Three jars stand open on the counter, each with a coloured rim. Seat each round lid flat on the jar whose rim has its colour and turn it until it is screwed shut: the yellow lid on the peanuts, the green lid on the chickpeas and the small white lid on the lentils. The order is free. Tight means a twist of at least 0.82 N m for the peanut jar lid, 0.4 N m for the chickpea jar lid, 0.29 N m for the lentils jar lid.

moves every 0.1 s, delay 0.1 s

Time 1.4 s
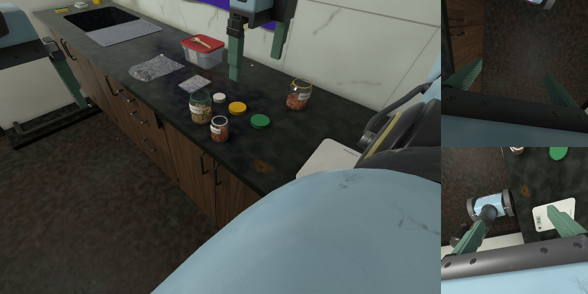C547 R515551344500600500571500570110e588504328 L433553306499600499430499429110e401508239

hold
R500502500 L500502500
R500508500e500508500 L500508500e500508500
R500517500e500517500 L500517500e500517500
R500523500e500523500 L500524500e500523500
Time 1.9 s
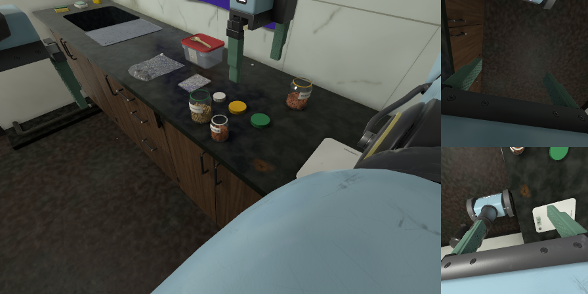C547 R515551344500600500571500571110e588503328 L433553306499600500430499429110e401507239

R500527500e500525501 L500527500e499525500
R500526500e500524501 L500525500e499524500
R500523500e500522500 L500522500e500522500
R500521500e500521500 L500521500e500521500
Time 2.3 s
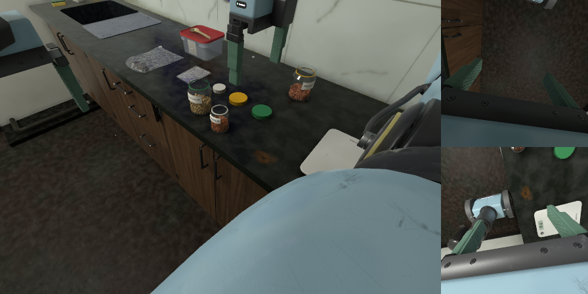C547 R515552344500600500571500571110e588503328 L433555306499600499430499429110e401508239

R500519500e500520500 L500520500e500520500
R500519500e500520500 L500519500e500520500
R500519500e500520499 L500518500e501519500
R500514500e499517498 L500514500e502517500
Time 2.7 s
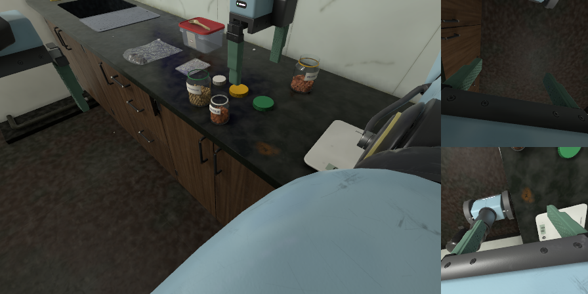C547 R515552344500600500571500571110e588503328 L433555306500600499430499429110e401508239

hold
hold
R500500500
hold
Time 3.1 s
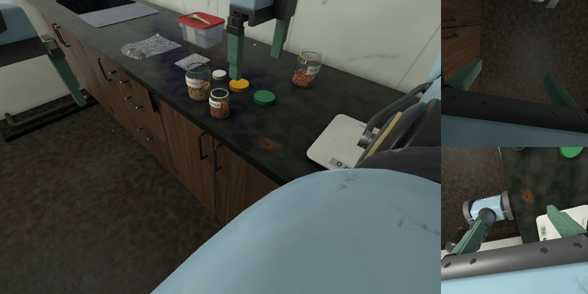C547 R515550344500600500571500570110e588503328 L433552306499600500430499429110e402508239

hold
R504501505500507500478 L506503504503496497500
R508502511500516500500 L514507509506491494500
R514504521501528500500 L526512517509485491500
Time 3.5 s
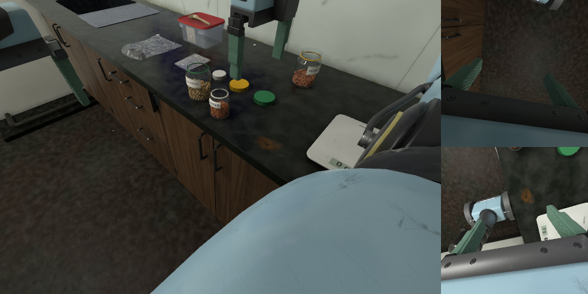C547 R516551346500600500576500565102e589504328 L435554307502600503433504426110e401508239

R520506529502540501500 L536516523512479487500
R525507535502549501500 L545519528514474482500
R527508538502553501500 L549520532514471478500
R528508540502555501500e508508496 L552521533512470475500
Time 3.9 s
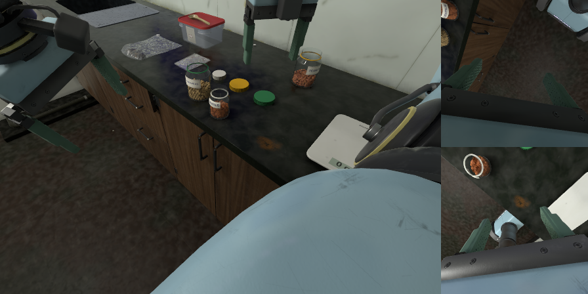C547 R526553358499600502600500509088e593510328 L451561317519595524464530412110e400514241

R528508540502556502500e506501495 L552521533511471473500
R529508540502556502500 L552521533510473470500
R528508540502556503500 L552520533508475468500
R528508541502556503500 L551519532507477466500
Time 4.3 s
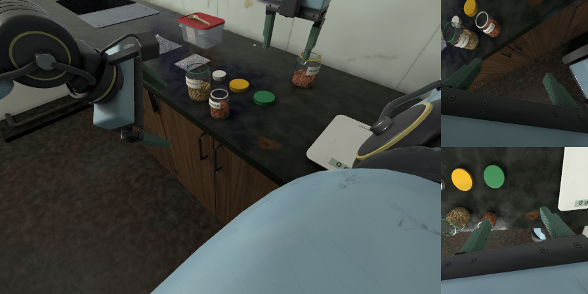C547 R538557376499600505573504432088e596513326 L473570332539577550518547414110e403525246

R529508541502556503500 L551519532506479465500
R529508540502556504500 L550518531504481464500
R528508540502556505500 L549518531503484463500
R528508541502556505500 L545516529503487465500
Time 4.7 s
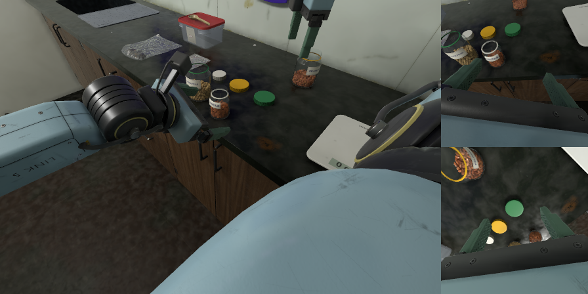C547 R551560393499600508497508400088e594512327 L495578345554549569563530429110e411546253

R529508541501556505500 L538514525502490469500
R529508541501556505500 L526510518502493477500
R528508540502555506500 L516507511501496485500
R526507537502551506500 L507504506501498492500
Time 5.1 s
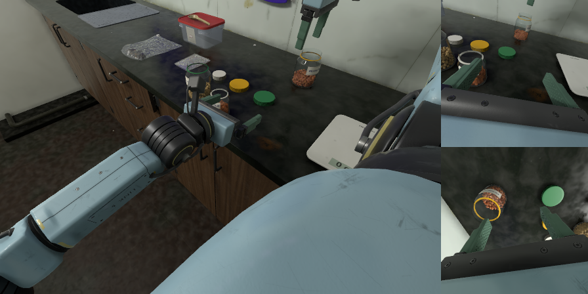C547 R564564410499599511424506435088e588511332 L510583354559524577579503438110e429573254

R523506533502545505500 L503502502
R516505525501534504500 L500501500500500500500
R509503516501521503500
R504501508501510501500
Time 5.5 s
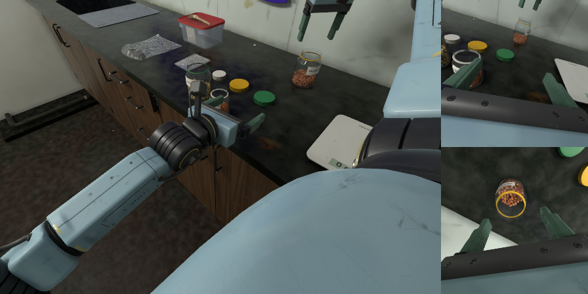C547 R573566422499599513401500489088e577512340 L511584355560521578579500439110e433576253

hold
hold
R500505500 L500500500
R501511500
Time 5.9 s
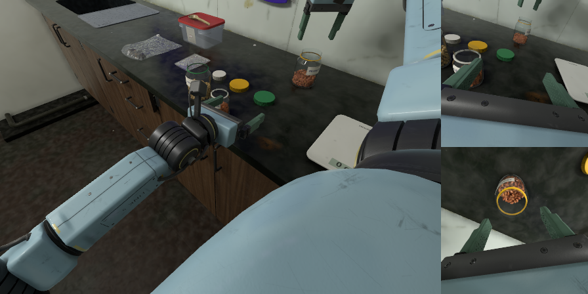C547 R573566424499599514400500495088e574513341 L511584355560521578579500439110e433576253

R502518499
R502522498
R501521499
R500517500
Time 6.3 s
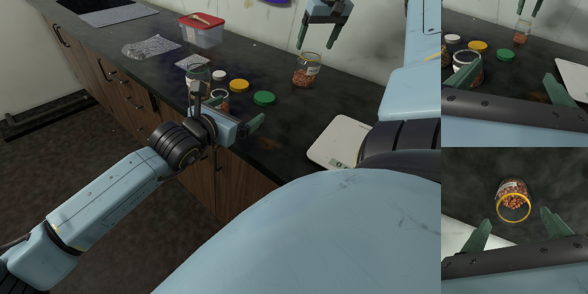C547 R574574423499599514400500494088e576515341 L511584355560521578579500439110e433576253

R500512500
R500507500
R500503500
hold
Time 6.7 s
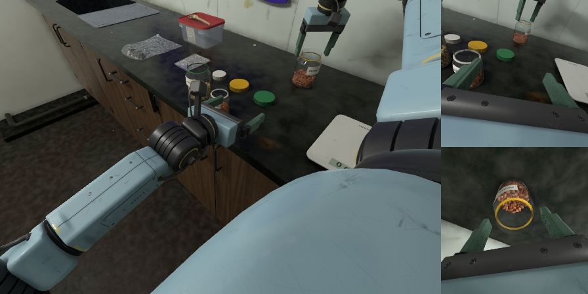C547 R574579423499599514400500494088e577517341 L511584355560521578579500439110e433576253

hold
R500500500500500500460
R500500500500500500460
R500500500500500500460
R500500500500500500460
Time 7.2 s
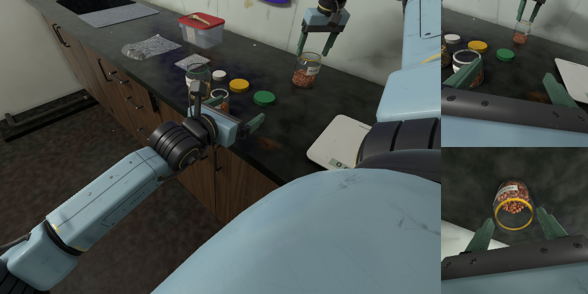C547 R574579423499599514400500494069e577517341 L511584355560521578579500439110e433576253

R500500500500500500490
R500500500500500500490
R499499500500500500490
R499496499
R497491497
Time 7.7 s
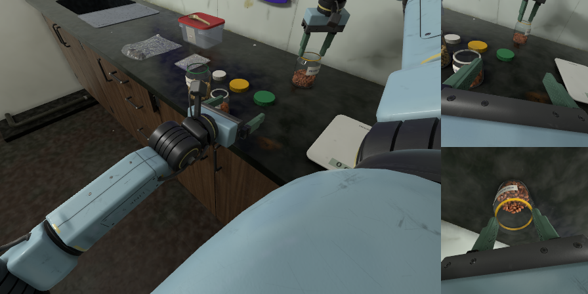C547 R574579423499599514400500494060e577517341 L511584355560521578579500439110e433576253

R490488490500498500500
R483487482500497500500
R475489474500496500500e526498483
R468492467500494501500e528503482
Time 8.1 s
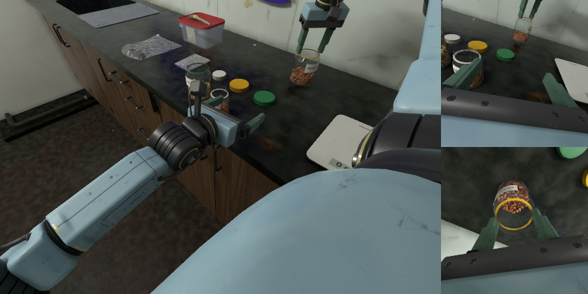C547 R569574418499599514400501492060e581514337 L511584355560521578579500439110e433576253

R463495462500493501500e525503482
R460496458500493500500e519499484
R459498455499492500500
R459499455499492500500
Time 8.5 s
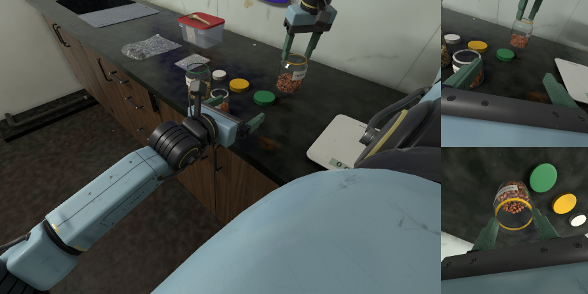C547 R553573401498599514402501482060e592514330 L511584355560521578579500439110e433576253

R459499456500493501500
R459499456500493501500
R460499456499493500500
R460499456499493500500
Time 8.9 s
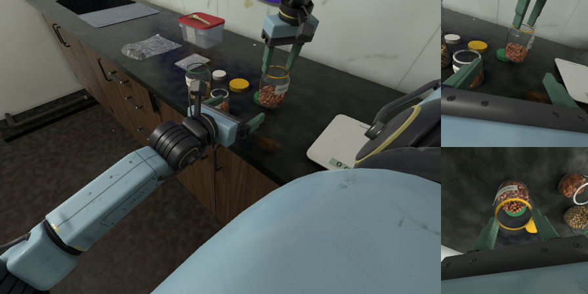C547 R535573382496599514404500471060e594510326 L511584355560521578579500439110e433576253

R461499457499493501500
R463499459500493501500
R468500464500495500500
R472501468499497500500
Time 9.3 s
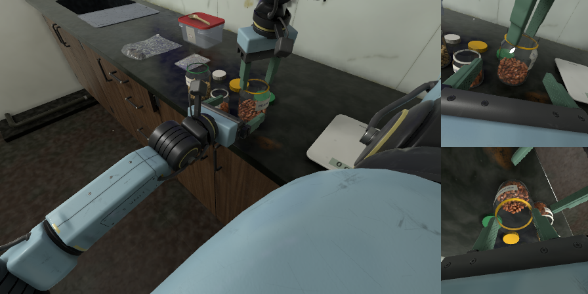C547 R519573364495599514408500462060e591507328 L511584355560521578579500439110e433576253

R477502473
R483502479
R489501485
R493500491
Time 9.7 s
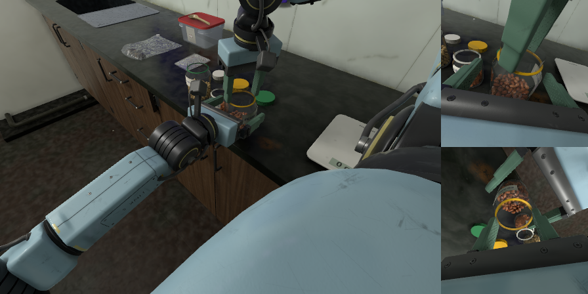C547 R510574354495599513408500460060e584501330 L511584355560521578579500439110e433576253

R496500495
hold
hold
hold
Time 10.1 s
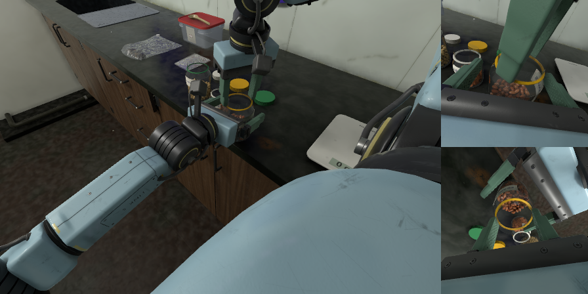C547 R508574352494599512408500460060e583500330 L511584355560521578579500439110e433576253

hold
hold
L502503499500500500460
L503506498500500500460
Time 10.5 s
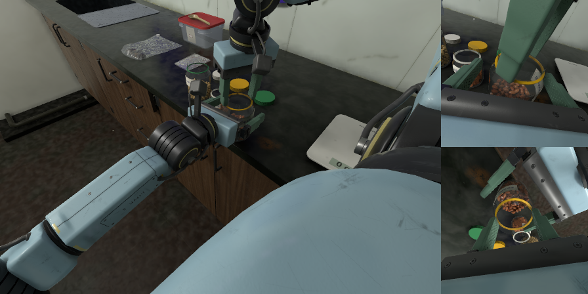C547 R508574352494599512408500460060e583500330 L511584355560521578579500439107e433576253

L503505499500500500460
L501502500500500500460
L501501499500500500490
L501501499500500500490
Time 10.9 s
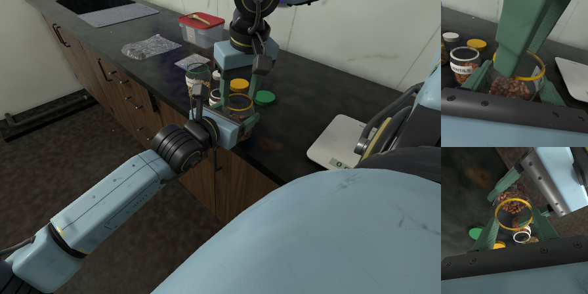C547 R509574352495599512408500460060e583500330 L512586355560521578579500439078e434577253

L501501500500500500490
hold
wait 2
R499499500500500501528
hold
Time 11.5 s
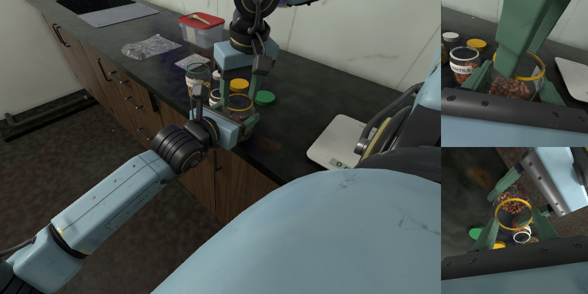C547 R509574352495599512408500460060e582500330 L512586355559521578579500439078e434577253

L500499500
hold
hold
hold
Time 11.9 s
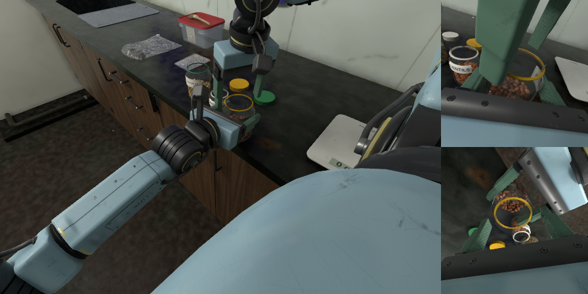C547 R508574352494599512408500460088e583500330 L512586355559521578579500439078e434577252

R500497500
R500492500
R501486505500497499500
R502482514500493498500
R503483528500487498500
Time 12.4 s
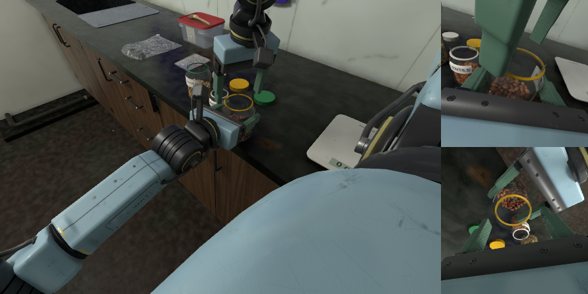C547 R509570353494599512409500458088e583499330 L512586355559521578579500439078e434577253

R504489543499480497500
R505495555498475496500
R505498562498472496500
R505502563498470496500
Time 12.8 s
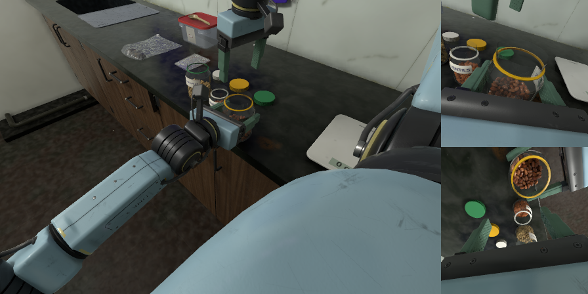C547 R510565370496599509424503435088e580500332 L512586355559521578579500439078e434577252

R506507561499469497500
R505517557499470498500
R505528552498470498500
R504537547498471498500
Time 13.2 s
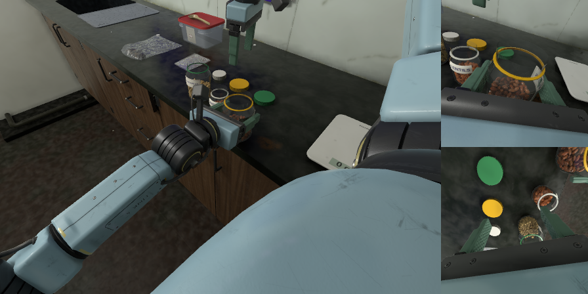C547 R513568396497600504459503409088e566503340 L512586355559521578579500439078e434577252

R503540540499473498500
R503535531499478499500
R502525521500484499500
R501514512500491500500
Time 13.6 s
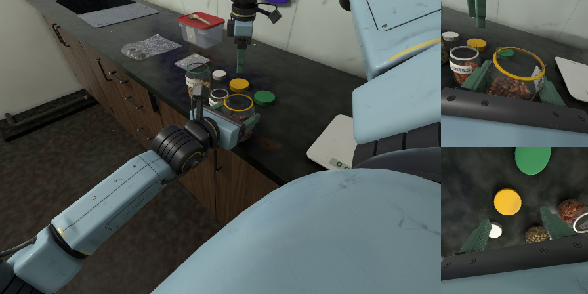C548 R514584413500600500497500400088e551515348 L512586355559521578579500439078e434577252

R500505505
hold
hold
R500501500
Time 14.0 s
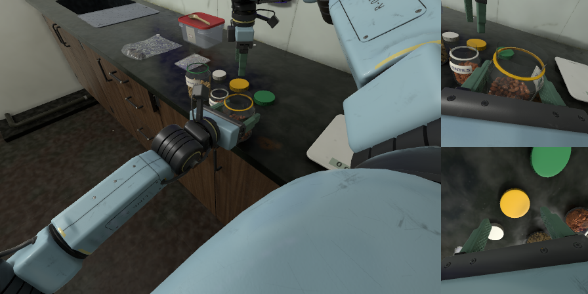C547 R514588416500600500505500400088e547518350 L512586355559521578579500439078e434577253

R500502500
R500505500e502505500 L500499500e497500502
R500510500e502510500 Le497504503
R500514500e501514500 Le497508503
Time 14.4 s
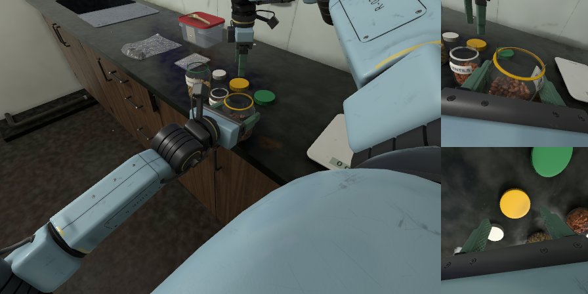C547 R514588416500600500505500400088e547518350 L512585355559521578579500439078e434576253

R499515500e500516500 Le497510503
R500516500e500516500 Le497511503
R500515500e501515500 L500499499e498510503
R500512500e501512500 Le498507502
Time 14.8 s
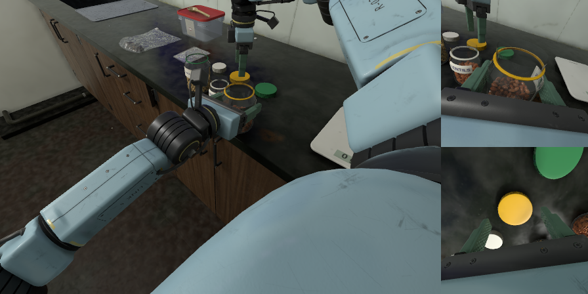C547 R515588416500600500505500400088e547518350 L512578355559521578579500439078e433573254

R500508500e501508500 L500500500e499505502
Le500502501
hold
hold
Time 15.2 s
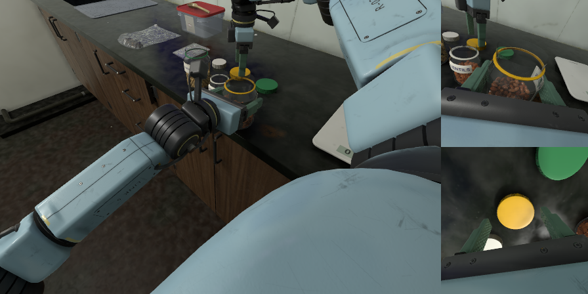C547 R514588416500600500505500400088e547519350 L512575355559521578580500439078e432573255

hold
R501503499
R501505498
R501508498
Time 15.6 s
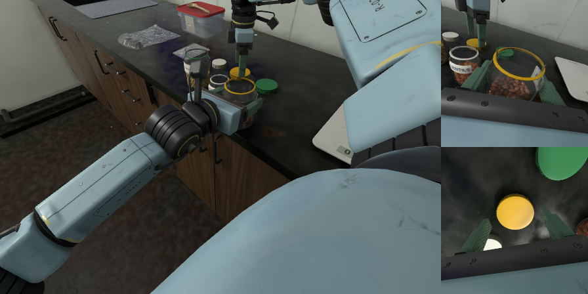C547 R515589416500600500505500400088e547519350 L512575355559521578579500439078e432572255

R501511498
R501511499e498501500
R500508500e496500500
R500503500e498499500
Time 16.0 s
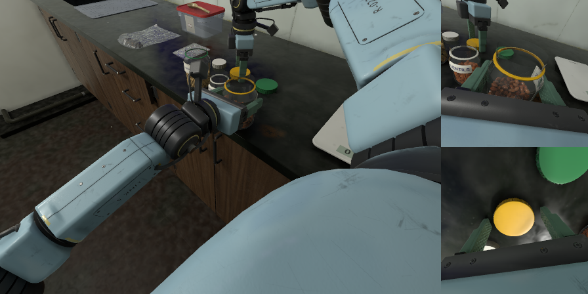C547 R515593415500600500505500400088e548519350 L512575355559521578580500439078e432572255

hold
hold
hold
R500500500500500500460
R500500500500500500460
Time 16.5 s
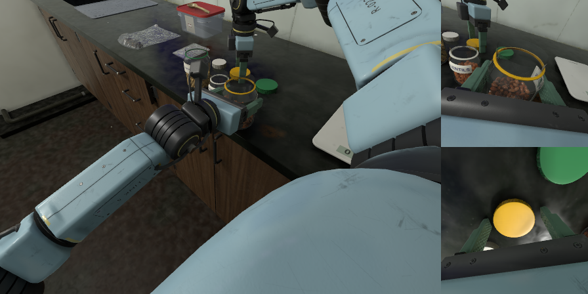C547 R515593415500600500505500400088e547519350 L512575355559521578579500439078e432573255

R500500500500500500460
R500500500500500500460
R500499500500500500490
R500495499500499500490
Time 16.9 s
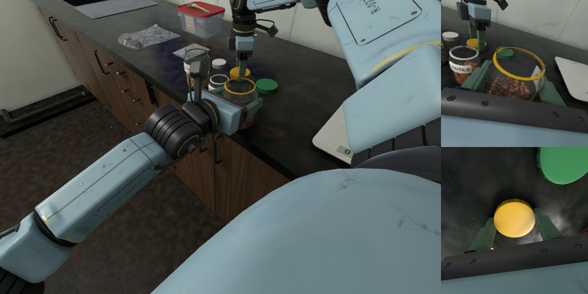C547 R515593415500600500505500400066e547519350 L512575355559521578580500439078e432573255

R500489499500498500490
R499479496500492500500
R499469491500484500500
R499460483500472500500
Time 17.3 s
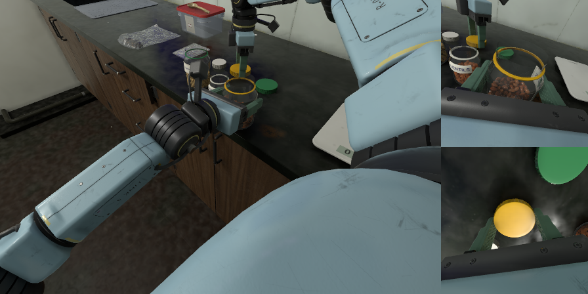C547 R515588414500600500510500401066e548517349 L512575355559521578579500439078e432573255

R498453477500462500500
R497450474500455500500
R497451471500451500500
R497456466500449500500
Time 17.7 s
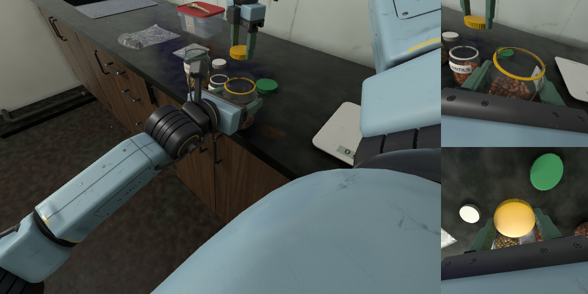C547 R514569406500600500559500419066e557507345 L512575355559521578579500439078e432572255

R497464461500449500500
R496476455500449500500e527500490
R495487449499448500500e527507492
R494495444499448500500e526510493
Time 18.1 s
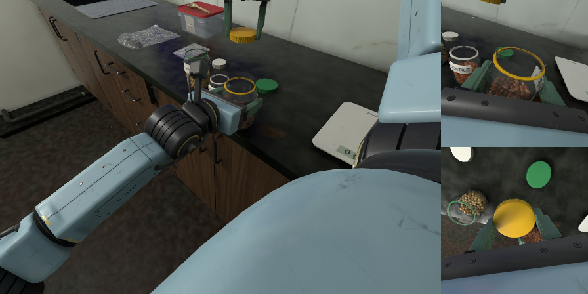C547 R512553389500600501598501482066e569502339 L512575355559521578579500439078e432572255

R494499442500449500500e522511494
R495501443500451500500e518512495
R495503448499455499500e513510497
R496506459499465499500
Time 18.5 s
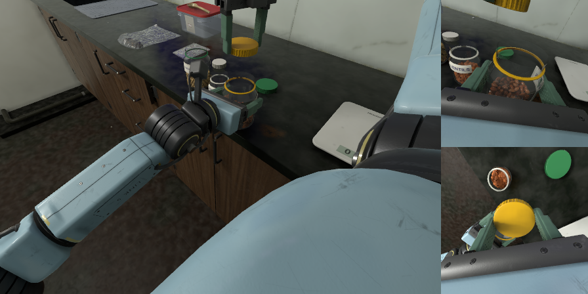C547 R510552365500600501584500555066e579507336 L512575355559521578579500439078e432572255

R497509471499476500500
R498509484499487500500
R499507494499494500500
R499504498
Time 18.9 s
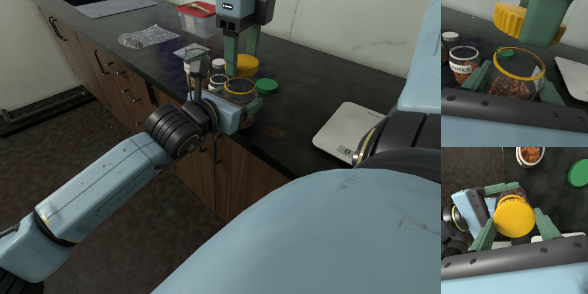C547 R509555352500600501556500583066e581510336 L512575355559521578579500439078e432572255

hold
hold
R500506499
R501511499
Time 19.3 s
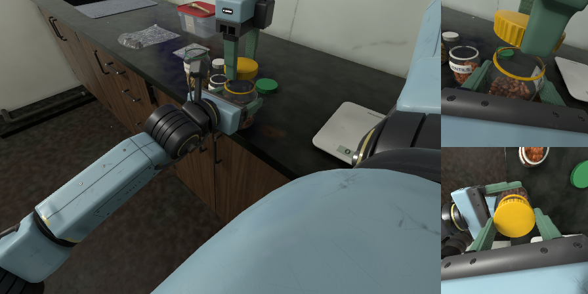C547 R508556352500600500555500584066e582510336 L512575355559521578580500439078e432572255

R501510499
R500506499
R499504500
R499503501
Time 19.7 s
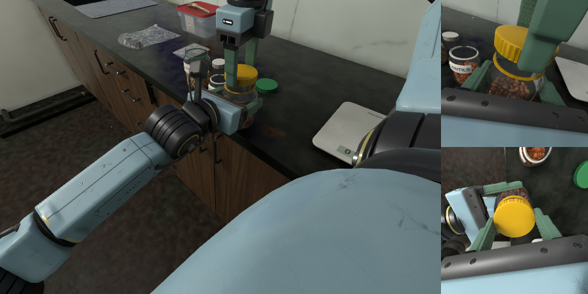C547 R509560351500600500555500584066e582512336 L512575355559521578580500439078e432572255

R500501501
R502501500
R501501499
R499501498
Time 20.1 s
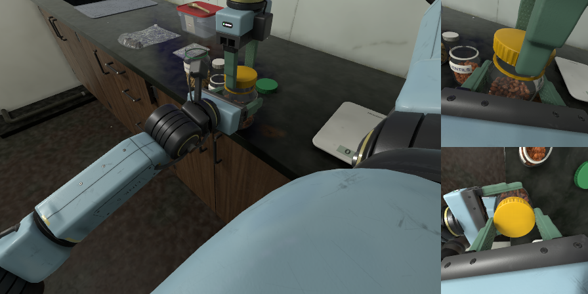C547 R509561351500600500555500583066e582512336 L512575355559521578579500439078e432572255

R499501499
hold
hold
R500500501
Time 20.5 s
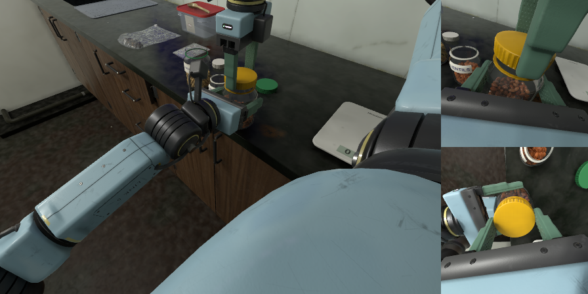C547 R509561351500600500555500584066e582512336 L512575355559521578580500439078e432572255

hold
hold
R500503500
R500506500500504500500
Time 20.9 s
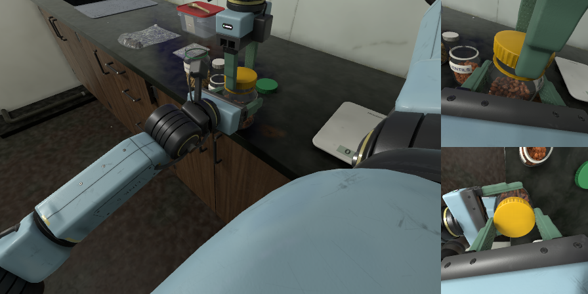C547 R509561351500600500555500583066e582512336 L512575355559521578580500439078e432572255

R500505500500522500500
R500502500500541500500
R500501499500550500500
R500502500500553501500e501500499
